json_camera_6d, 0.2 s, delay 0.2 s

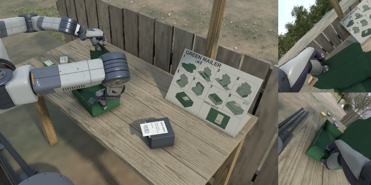R -188 74 1339, -1 71 70, -54 -59 59, 5, tips 14 37 124, 23 56 125, 6 57 124, -10 43 54, -22 42 51. L -194 -230 1329, 22 64 74, -78 57 -27, 1, tips 15 -38 125, 24 -54 126, 7 -54 126, -10 -40 66, -22 -39 60. Base. Camera 956, -1 -77 -64
{"right": {"position": [-0.188, 0.074, 1.339], "rotation": [-0.838, 0.374, -0.396, -0.545, -0.594, 0.592], "gripper": 0.005, "thumb": [0.014, 0.037, 0.124], "index": [0.023, 0.056, 0.125], "middle": [0.006, 0.057, 0.124], "ring": [-0.010, 0.043, 0.054], "little": [-0.022, 0.042, 0.051]}, "left": {"position": [-0.194, -0.230, 1.329], "rotation": [0.591, 0.512, -0.623, -0.776, 0.572, -0.266], "gripper": 0.001, "thumb": [0.015, -0.038, 0.125], "index": [0.024, -0.054, 0.126], "middle": [0.007, -0.054, 0.126], "ring": [-0.010, -0.040, 0.066], "little": [-0.022, -0.039, 0.060]}, "base": [0.000, 0.000, 0.000]}

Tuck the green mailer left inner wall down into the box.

{"right": {"position": [-0.187, 0.090, 1.347], "rotation": [-0.841, 0.349, -0.413, -0.540, -0.589, 0.602], "gripper": 0.001, "thumb": [0.016, 0.048, 0.120], "index": [0.022, 0.050, 0.123], "middle": [0.006, 0.054, 0.123], "ring": [-0.010, 0.043, 0.056], "little": [-0.022, 0.042, 0.051]}, "left": {"position": [-0.207, -0.217, 1.326], "rotation": [0.592, 0.514, -0.621, -0.698, 0.712, -0.076], "gripper": 0.000, "thumb": [0.017, -0.053, 0.119], "index": [0.023, -0.047, 0.123], "middle": [0.005, -0.047, 0.121], "ring": [-0.010, -0.040, 0.062], "little": [-0.021, -0.039, 0.057]}, "base": [0.000, 0.000, 0.000]}
